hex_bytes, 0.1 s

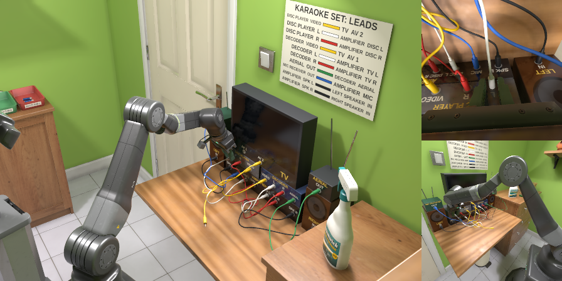R 73 920 1481, 33 92 23, -57 0 82, 21. Base. Camera 1822, 0 49 87, 100 1 0

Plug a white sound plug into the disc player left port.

8027FD7CC7FE7EE801CE67FC800801
